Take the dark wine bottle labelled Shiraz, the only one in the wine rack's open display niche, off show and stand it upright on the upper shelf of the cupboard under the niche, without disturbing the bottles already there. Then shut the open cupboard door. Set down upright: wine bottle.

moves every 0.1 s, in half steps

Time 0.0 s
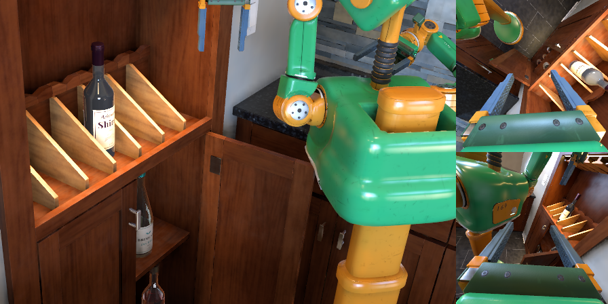C530 R602653643426522436433478571080e672658641 L510635606500600499403500478080e550602594

R500500497 L500500497
L491508498496504502500
L477520495492508506500
L463534496486512509500
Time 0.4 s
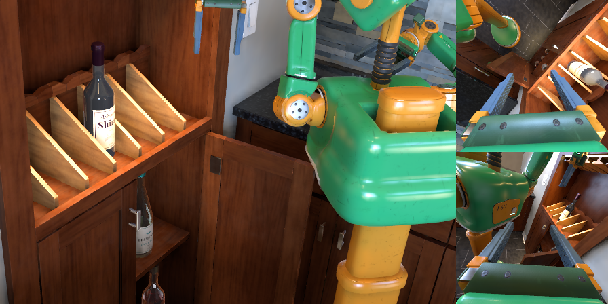C530 R602653643426522436433478571080e672658641 L506638606497600495402496482080e550602595

L452542497481518512500
L446542497477520514500
L447540496475522515500
L450536495475522515500e494514527
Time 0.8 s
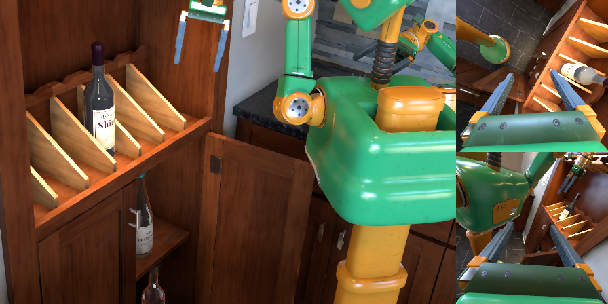C530 R602653643426522436433478571080e672658641 L495647606486597478401485499080e548605602

L452530497474522514500e493514526
L456526498475524513500
L459522501475524513500
L459518503475522513500
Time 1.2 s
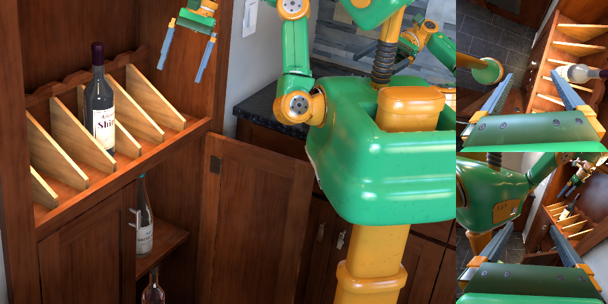C530 R602653643426522436433478571080e672658640 L486652606474590465404479517080e547609607

L461516505475522513500
L462514506475522513500
L461510510475522513500
L461504513475522513500
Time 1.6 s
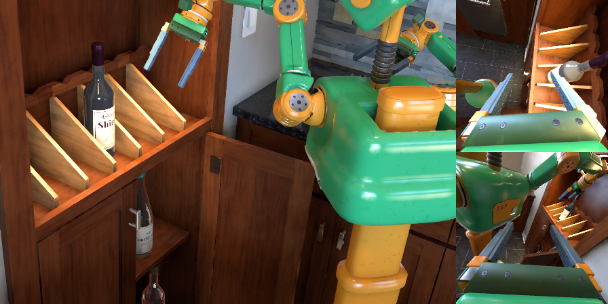C530 R602653643426522436433478571080e672658640 L476656609458577452411477539080e546614614

L461502513472520513500
L461500516472520513500
L463500520474522511500
L464498522474522511500
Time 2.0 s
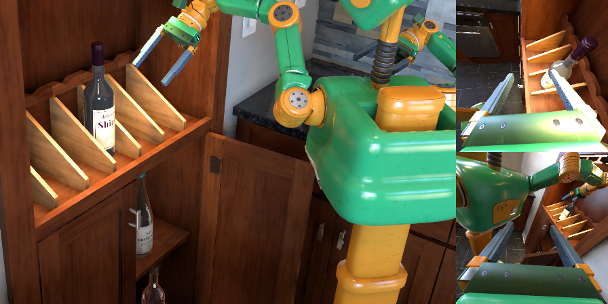C530 R602653643426522436433478571080e672658640 L468656612446564445419479555080e545620620

L466496520474520511500
L467496521474520511500e494526516
L469496523475520513500
L470498524475520513500
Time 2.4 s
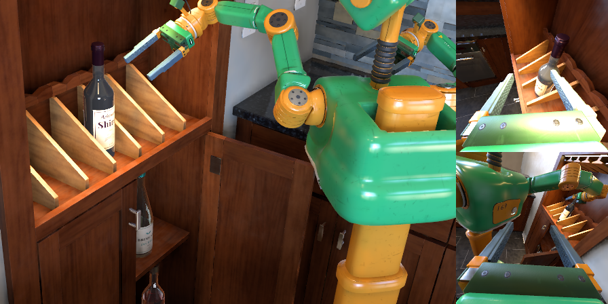C530 R602653643426522436433478571080e672658640 L460655619431544443432487572080e543627624

L471498523472520513500
L471498523472520513500
L471500520476518511500
L474502514481514509500
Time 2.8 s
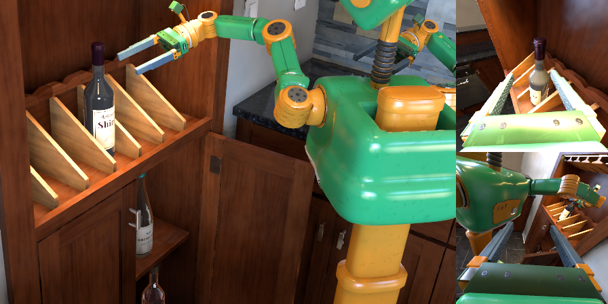C530 R602653643426522436433478571080e672658640 L454655624420527446443497582080e543634627

L479502508485512508500
L486502504
L496502499499502501500
hold
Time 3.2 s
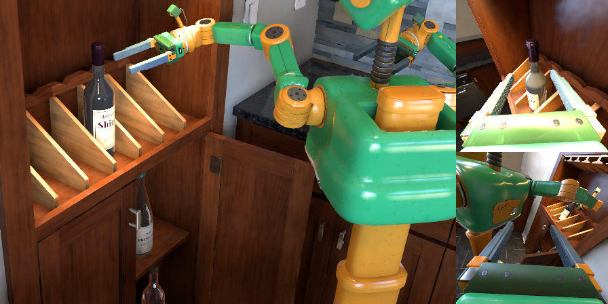C530 R602653643426522436433478571080e672658640 L451655625418522447446500584080e542637628

hold
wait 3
L501498493
hold
hold
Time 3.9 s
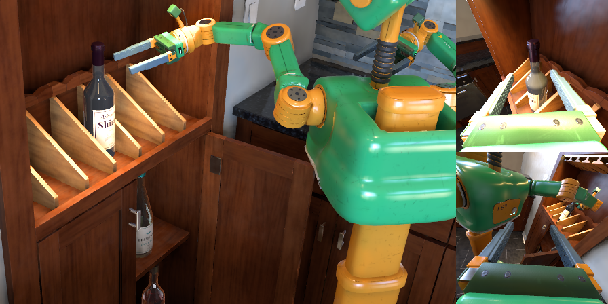C530 R602653643426522436433478571080e672658640 L451655625418522448446500584080e543637628

hold
Le500512503
L500500494499500501500e503526508
L500498494e506538511
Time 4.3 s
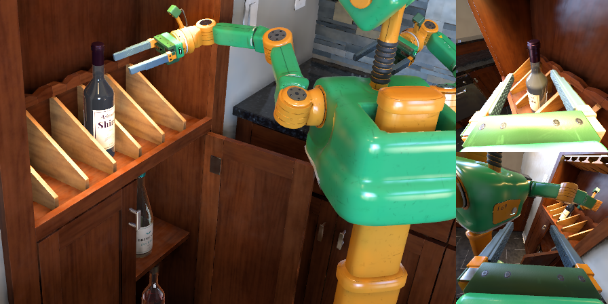C530 R602653643426522436433478571080e672658640 L451655624418521447446500584080e544639629

Le503546511
L501496499501500501500e500548508
L500496497e495546506
Le489548503
